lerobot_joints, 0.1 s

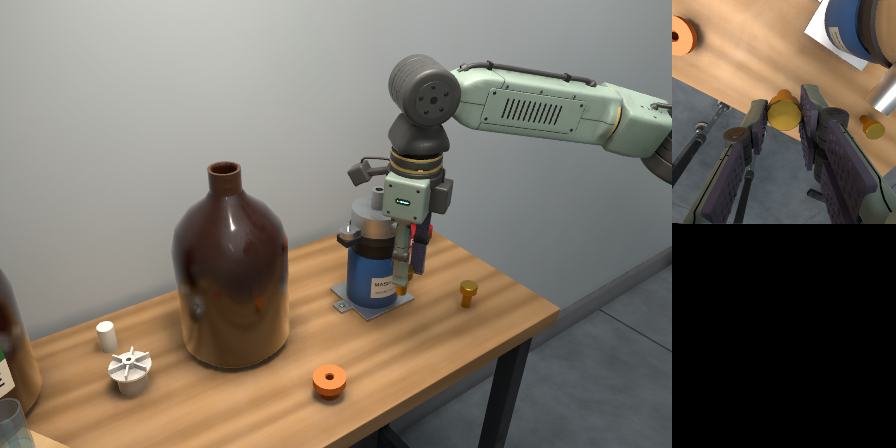R joints 33 100 -75 112 104 -100 -146, 626 181 140, 1 0 -100, 74 -68 1, 26. Torso joints 589. Base. Camera 50 493 584, 81 -30 -51, -33 -94 3
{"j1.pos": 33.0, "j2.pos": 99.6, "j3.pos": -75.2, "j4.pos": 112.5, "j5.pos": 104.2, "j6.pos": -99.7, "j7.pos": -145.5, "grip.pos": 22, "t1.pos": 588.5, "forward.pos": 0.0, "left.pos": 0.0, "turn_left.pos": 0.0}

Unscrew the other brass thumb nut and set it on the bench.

{"j1.pos": 37.0, "j2.pos": 95.9, "j3.pos": -79.1, "j4.pos": 119.0, "j5.pos": 100.6, "j6.pos": -96.8, "j7.pos": -142.3, "grip.pos": 0, "t1.pos": 589.3, "forward.pos": 0.0, "left.pos": 0.0, "turn_left.pos": 0.0}
